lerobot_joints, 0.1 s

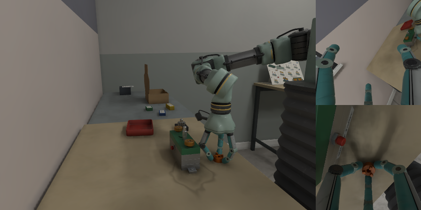R joints 75 31 -92 114 -139 104 56, 419 -105 16, 0 0 -100, -100 9 0, 33, tips 0 -24 145, 21 12 146, -21 12 146. L joints -20 61 41 138 -97 44 -124, 417 309 325, 79 -61 -11, -61 -76 -21, 142, tips 0 82 147, 71 -41 147, -71 -41 147. Torso joints 423. Base. Camera 725 466 337, -18 -96 -23, -98 19 -2
{"right_j1.pos": 74.9, "right_j2.pos": 30.8, "right_j3.pos": -92.2, "right_j4.pos": 113.9, "right_j5.pos": -138.8, "right_j6.pos": 104.3, "right_j7.pos": 55.9, "right_grip.pos": 23, "right_thumb_x.pos": 0.0, "right_thumb_y.pos": -24.0, "right_thumb_z.pos": 145.3, "right_index_x.pos": 21.4, "right_index_y.pos": 11.8, "right_index_z.pos": 145.8, "right_middle_x.pos": -21.3, "right_middle_y.pos": 12.3, "right_middle_z.pos": 145.9, "left_j1.pos": -20.3, "left_j2.pos": 61.1, "left_j3.pos": 41.1, "left_j4.pos": 137.5, "left_j5.pos": -96.6, "left_j6.pos": 44.4, "left_j7.pos": -124.0, "left_grip.pos": 100, "left_thumb_x.pos": 0.0, "left_thumb_y.pos": 82.0, "left_thumb_z.pos": 146.6, "left_index_x.pos": 71.1, "left_index_y.pos": -41.0, "left_index_z.pos": 146.5, "left_middle_x.pos": -71.1, "left_middle_y.pos": -41.0, "left_middle_z.pos": 146.5, "t1.pos": 422.5, "forward.pos": 0.0, "left.pos": 0.0, "turn_left.pos": 0.0}

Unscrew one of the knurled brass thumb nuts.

{"right_j1.pos": 75.2, "right_j2.pos": 30.9, "right_j3.pos": -92.1, "right_j4.pos": 114.0, "right_j5.pos": -138.6, "right_j6.pos": 104.5, "right_j7.pos": 55.8, "right_grip.pos": 26, "right_thumb_x.pos": 0.0, "right_thumb_y.pos": -26.2, "right_thumb_z.pos": 146.2, "right_index_x.pos": 23.1, "right_index_y.pos": 12.8, "right_index_z.pos": 146.3, "right_middle_x.pos": -23.2, "right_middle_y.pos": 13.2, "right_middle_z.pos": 146.0, "left_j1.pos": -20.3, "left_j2.pos": 61.1, "left_j3.pos": 41.1, "left_j4.pos": 137.5, "left_j5.pos": -96.6, "left_j6.pos": 44.4, "left_j7.pos": -124.0, "left_grip.pos": 100, "left_thumb_x.pos": 0.0, "left_thumb_y.pos": 82.0, "left_thumb_z.pos": 146.6, "left_index_x.pos": 71.1, "left_index_y.pos": -41.1, "left_index_z.pos": 146.5, "left_middle_x.pos": -71.1, "left_middle_y.pos": -41.1, "left_middle_z.pos": 146.5, "t1.pos": 422.5, "forward.pos": 0.1, "left.pos": 0.1, "turn_left.pos": 0.0}
